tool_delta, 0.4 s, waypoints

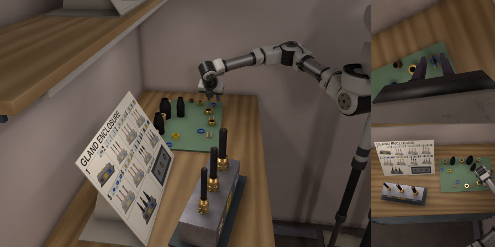R 127 656 1410, 18 82 54, 95 0 -32, 34. Base. Camera 708, -1 49 87, 100 1 0

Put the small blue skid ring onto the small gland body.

R488499516501500500500 B500500500
